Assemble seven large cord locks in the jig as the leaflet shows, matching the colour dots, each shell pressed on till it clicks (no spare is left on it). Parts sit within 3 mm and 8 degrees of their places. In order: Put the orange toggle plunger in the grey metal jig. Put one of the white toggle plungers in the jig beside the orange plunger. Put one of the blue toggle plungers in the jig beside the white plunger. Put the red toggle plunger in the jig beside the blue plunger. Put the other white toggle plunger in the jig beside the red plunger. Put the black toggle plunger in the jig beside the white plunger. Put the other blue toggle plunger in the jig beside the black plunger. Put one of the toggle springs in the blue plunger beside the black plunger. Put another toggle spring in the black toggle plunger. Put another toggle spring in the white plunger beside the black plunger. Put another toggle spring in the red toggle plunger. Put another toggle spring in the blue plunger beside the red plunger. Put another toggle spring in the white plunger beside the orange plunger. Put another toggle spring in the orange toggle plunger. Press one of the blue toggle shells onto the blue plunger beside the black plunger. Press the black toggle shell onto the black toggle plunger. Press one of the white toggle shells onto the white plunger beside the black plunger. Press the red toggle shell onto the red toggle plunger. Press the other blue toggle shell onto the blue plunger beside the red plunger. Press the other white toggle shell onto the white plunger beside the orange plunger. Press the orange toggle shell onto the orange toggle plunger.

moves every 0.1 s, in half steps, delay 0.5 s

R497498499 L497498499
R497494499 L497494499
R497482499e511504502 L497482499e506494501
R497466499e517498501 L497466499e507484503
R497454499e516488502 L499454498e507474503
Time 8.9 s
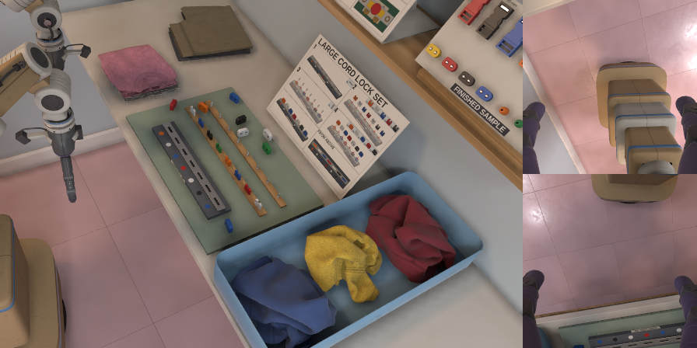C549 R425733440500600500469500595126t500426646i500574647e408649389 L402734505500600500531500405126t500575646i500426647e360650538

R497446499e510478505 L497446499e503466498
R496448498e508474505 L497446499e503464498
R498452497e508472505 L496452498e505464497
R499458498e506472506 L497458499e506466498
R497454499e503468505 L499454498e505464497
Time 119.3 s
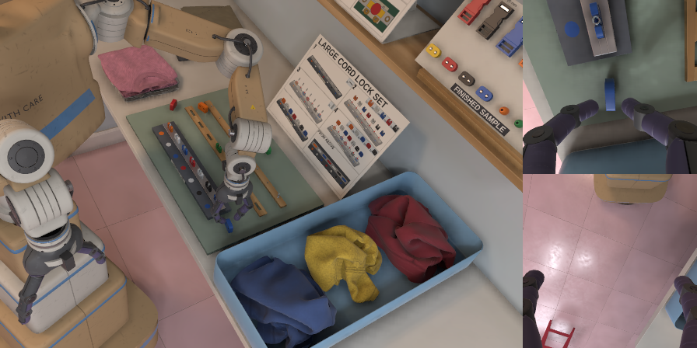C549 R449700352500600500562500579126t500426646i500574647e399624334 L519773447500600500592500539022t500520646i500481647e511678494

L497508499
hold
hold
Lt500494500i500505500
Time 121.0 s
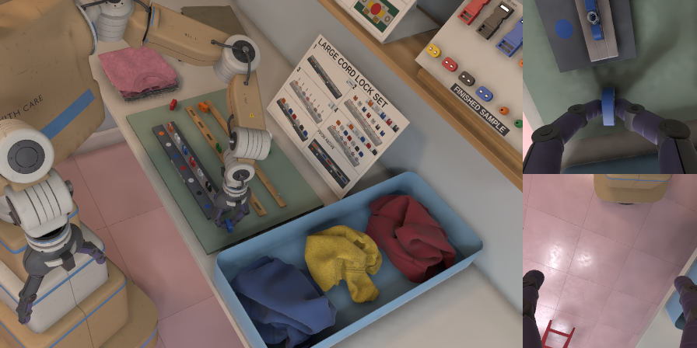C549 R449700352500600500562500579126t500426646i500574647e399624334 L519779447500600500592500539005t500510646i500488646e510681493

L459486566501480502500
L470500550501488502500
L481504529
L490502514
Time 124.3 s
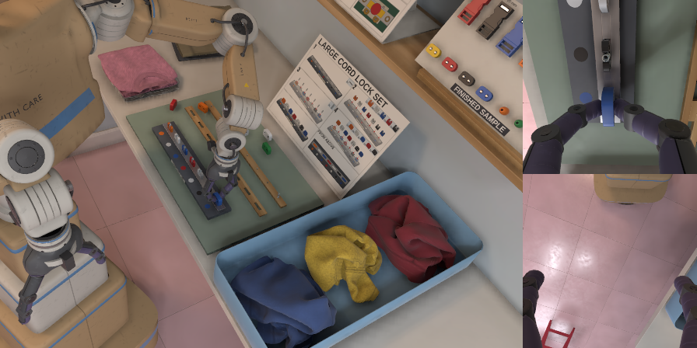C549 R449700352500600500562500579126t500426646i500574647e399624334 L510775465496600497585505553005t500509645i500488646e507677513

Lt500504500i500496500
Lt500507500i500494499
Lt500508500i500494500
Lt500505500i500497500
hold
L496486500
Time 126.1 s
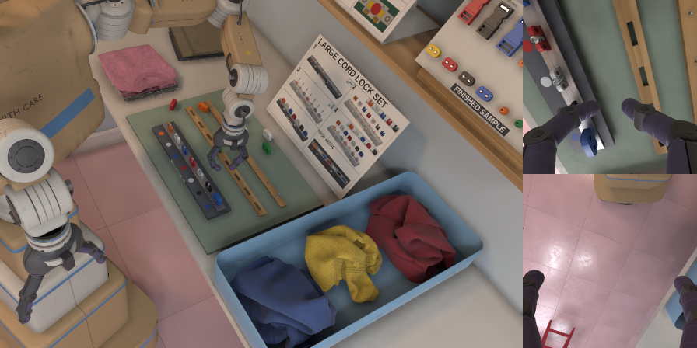C549 R449700353500600500562500579126t500426646i500574647e399624334 L514767491496600499598504517022t500520646i500481646e499668533

L514496610500564496500
L514498610499560498500
L513502606499554498500
L512508600501546497500
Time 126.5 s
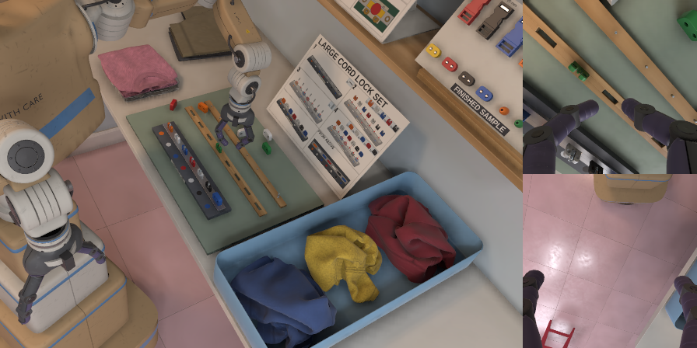C549 R449700352500600500562500579126t500426646i500574647e399624334 L517767514497600500595503470022t500520646i500481646e489663544

L509516580501534497500
L506520553501522497500
L502522525501512497500
L498516508
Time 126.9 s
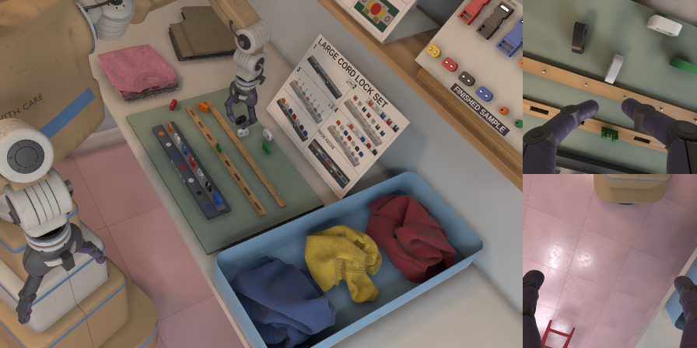C549 R449700352500600500562500579126t500426646i500574647e399624334 L521767537499600500574501433022t500520646i500481646e483659549

hold
L497498499500500500500
L496496500
hold
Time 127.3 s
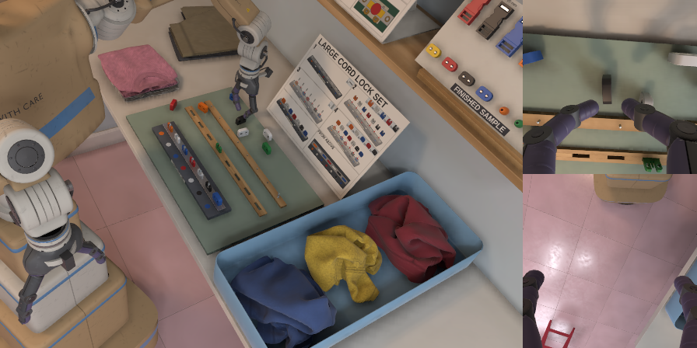C549 R449700352500600500562500579126t500426646i500574647e399624334 L523772549500600500561500421022t500520646i500481646e485660548

hold
L497504499
L496514498500498500500
L496520498
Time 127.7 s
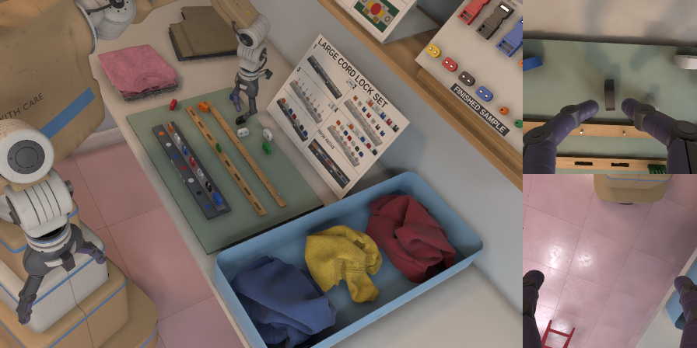C549 R449700352500600500562500579126t500426646i500574647e399624334 L523773550500600500561500420022t500520646i500481646e485661547

L497522499
L497518499
L497510499
L497504499t500496500i500504500
hold
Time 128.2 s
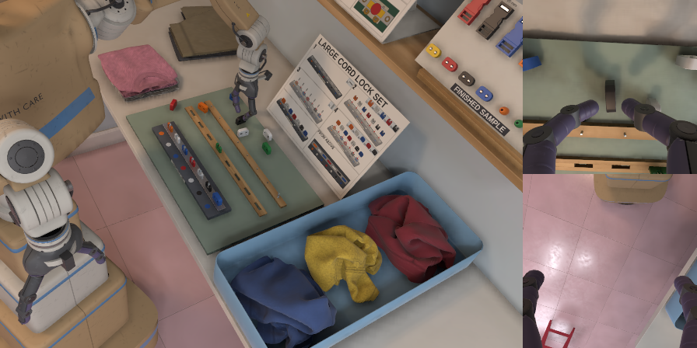C549 R449700352500600500562500579126t500426646i500574647e399624334 L523775550499600500561500421022t500520646i500481646e486663546

Lt500496500i500504500
Lt500496500i500504500
Lt500496500i500504500
Lt500496500i500504500
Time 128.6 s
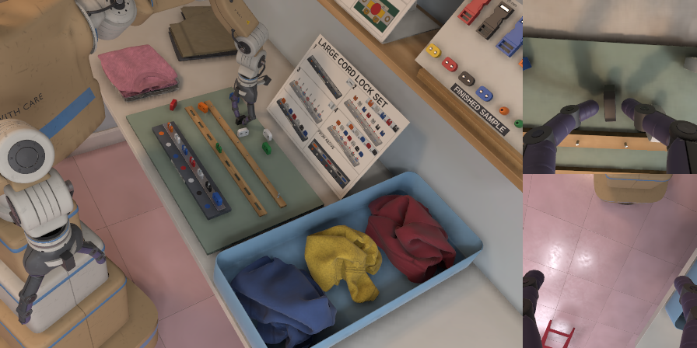C549 R449700352500600500562500579126t500426646i500574647e399624334 L523779550499600500561500421022t500520646i500481646e488665545

Lt500496500i500504500
Lt500496498i500506497
Lt500489494i500518491
Lt500482490i500528484
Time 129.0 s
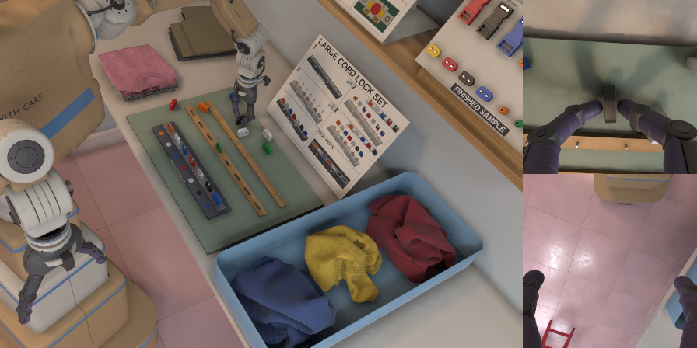C549 R449700352500600500562500579126t500426646i500574647e399624334 L523780550500600500561500421011t500514646i500486646e488665545

L497480499t500481490i500528484
L496454498
L490438478500490500500
Re506500506 L483436447500476500500e469478522
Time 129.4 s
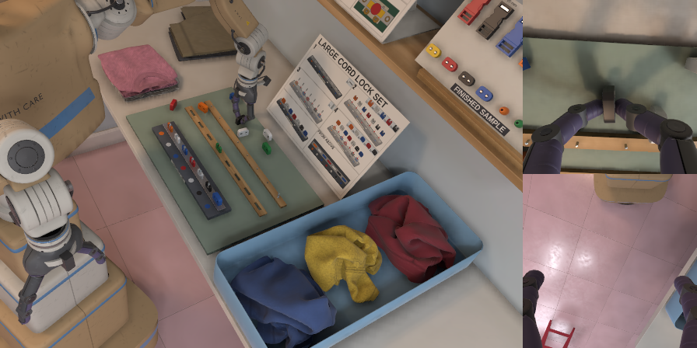C549 R449700352500600500562500579126t500426646i500574647e399624334 L523780550500600500561500421006t500512645i500489646e488665545

L476452418500460500500
L473474399500446500500
L470492394499436503500
L470496391498430501500
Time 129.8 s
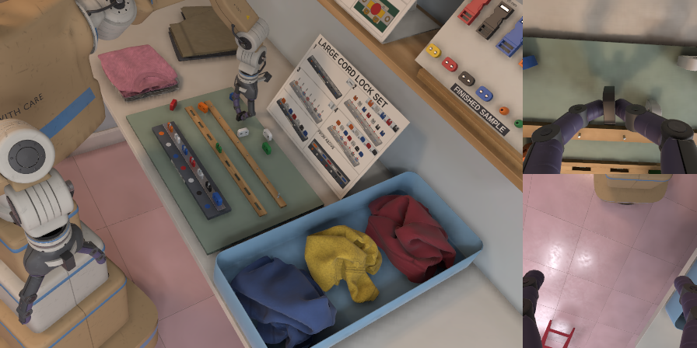C549 R449700352500600500562500579126t500426646i500574647e399624334 L522772548500600500563500422005t500511645i500489645e484660548

L472496394498426501500
L471496395498426501500
L469498396500426500500
L469498396500426500500
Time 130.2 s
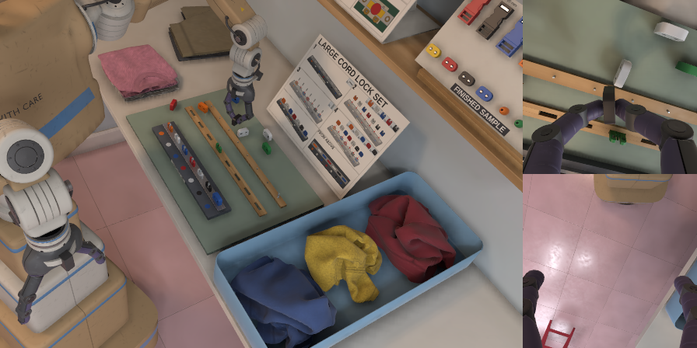C549 R449700352500600500562500579126t500426646i500574647e399624334 L517766529500600500587500450005t500511645i500489645e482659550

L471498392498428501500
L470496394498436501500
L471496400501448502500e556526424
L475498416501462502500e546522428
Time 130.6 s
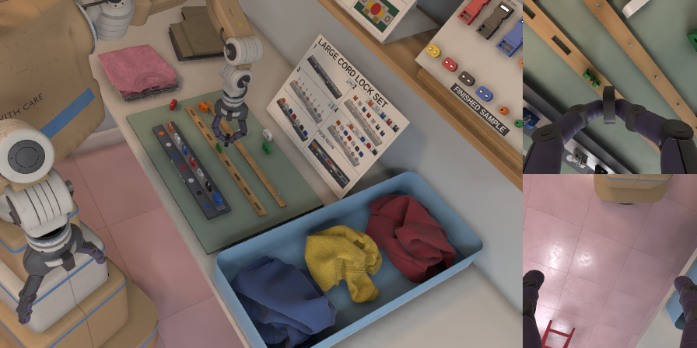C549 R449700352500600500562500579126t500426646i500574647e399624334 L511766507500600500600500500005t500511645i500489645e489663544

L482500438500478500500e531518445
L487504461e518514462
L493504481498498501500e509506477
L496500493
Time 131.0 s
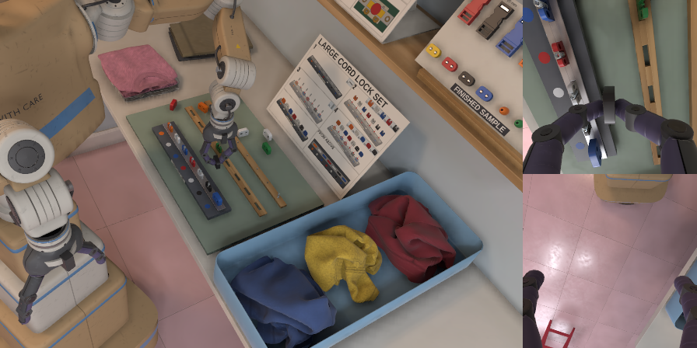C549 R449700352500600500562500579126t500426646i500574647e399624334 L505766485500600500590500544005t500511645i500489645e500669530

hold
hold
hold
L498500501498500504500
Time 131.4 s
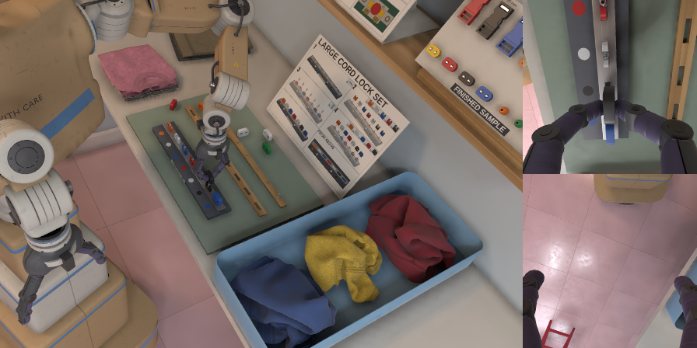C549 R449700352500600500562500579126t500426646i500574647e399624334 L503767476500600500585500553005t500511645i500489645e505672522

L498504501496500505500
L498510501496500505500
L498516501
L498520501
L497522499
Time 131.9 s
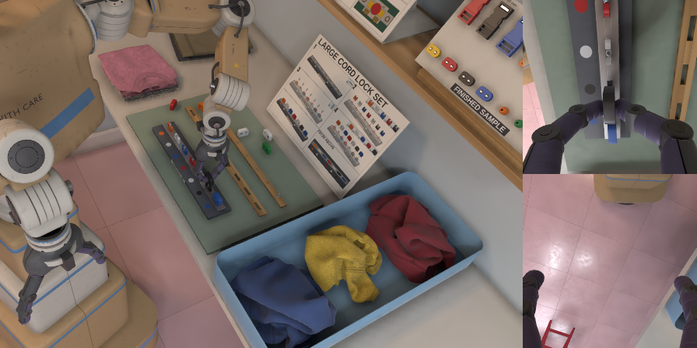C549 R449700352500600500562500579126t500426646i500574647e399624334 L503767475499600499585501553005t500511645i500489645e505671522

L497520499
L497516499
L497510499
L497508499
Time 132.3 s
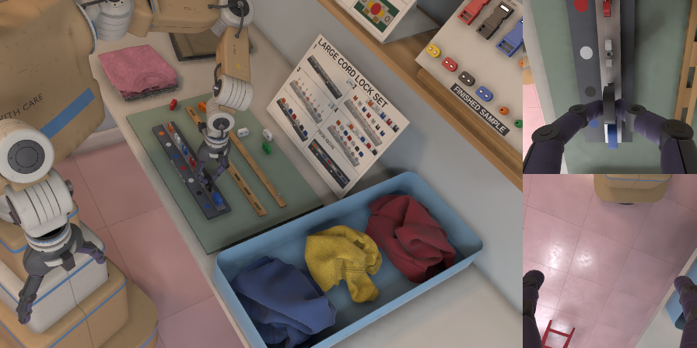C549 R449700352500600500562500579126t500426646i500574647e399624334 L503771475496600497585505553005t500511645i500489645e504673523

hold
hold
L498508501
L498510501
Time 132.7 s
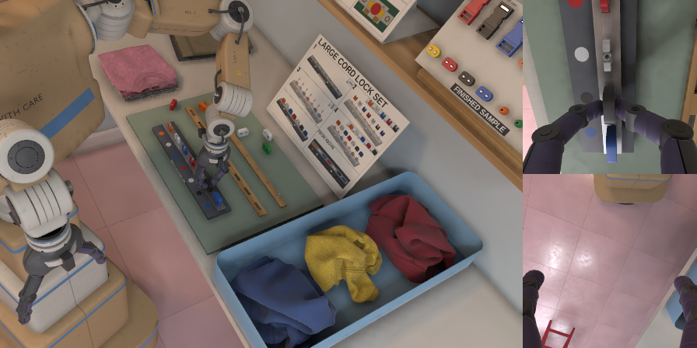C549 R449700352500600500562500579126t500426646i500574647e399624334 L503775475496600497585505553005t500511644i500489645e504674522

L497510502
L496510500
hold
hold
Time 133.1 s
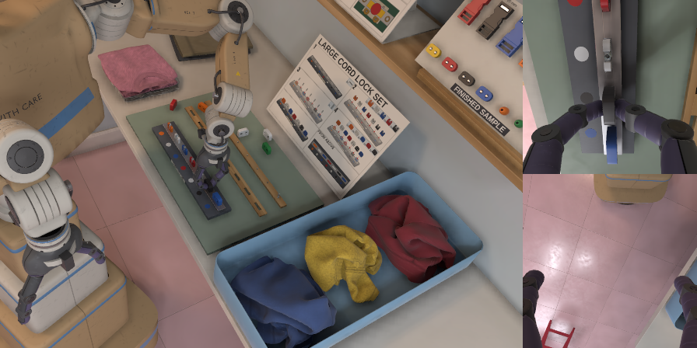C549 R449700352500600500562500579126t500426646i500574647e399624334 L503775475496600497585505553004t500510644i500489645e504675522

L498498501
hold
hold
hold
L497496499
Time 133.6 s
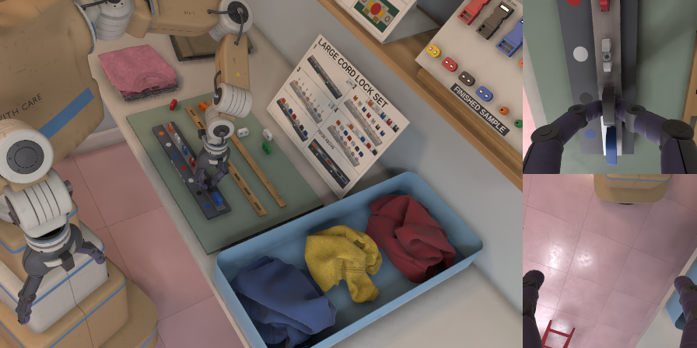C549 R449700352500600500562500579126t500426646i500574647e399624334 L503775475496600497585505553004t500510644i500489645e504675522

hold
hold
hold
hold
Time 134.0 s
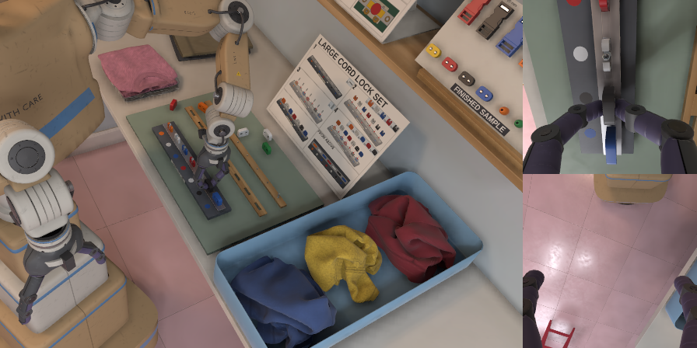C549 R449700352500600500562500579126t500426646i500574647e399624334 L503775475496600497585505553005t500510644i500489645e504675522

Lt500490496i500515494
Lt500499500i500501500
Lt500502500i500498500
Lt500504500i500496500
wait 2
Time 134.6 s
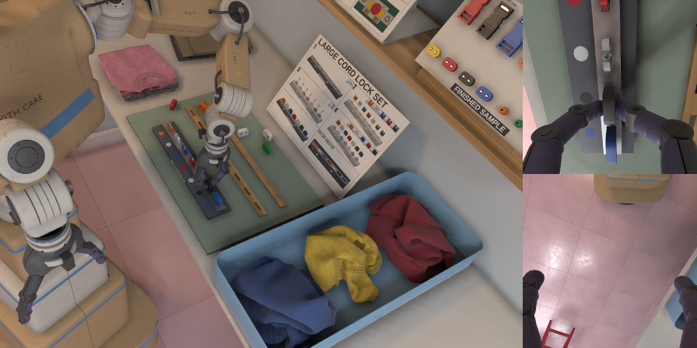C549 R449700352500600500562500579126t500426646i500574647e399624334 L503775475496600497585505553005t500511644i500489645e504675522

Lt500503500i500498500
Lt500503501i500497501
L497488499t500503501i500497501
L496472500t500502501
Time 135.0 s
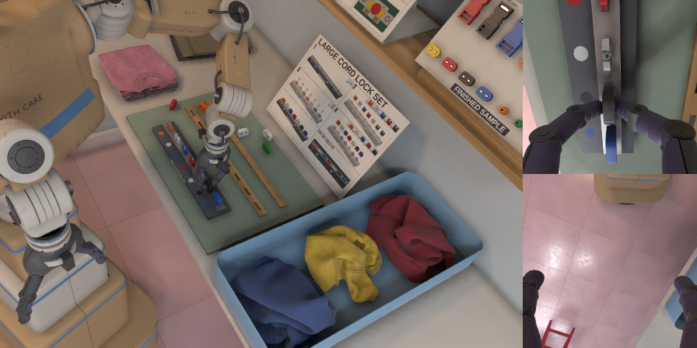C549 R449700352500600500562500579126t500426646i500574647e399624334 L503775475496600497585505553011t500514645i500486645e504675522

L504460514i500498500
L518460536502500499500t500501500
L537470557i500499500
L551484579
L558492591502502499500
